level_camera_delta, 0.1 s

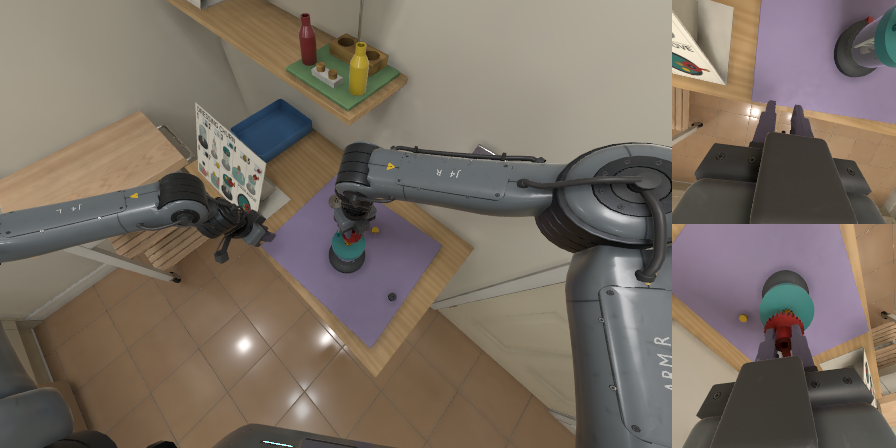R 47 585 259, 0 100 0, -90 0 -44, 23. L -207 617 263, 21 95 23, 75 0 -66, 24. Base. Camera 1682, 0 90 43, 100 0 0

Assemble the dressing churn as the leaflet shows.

R476487512501465500477 L500500500 B500500500
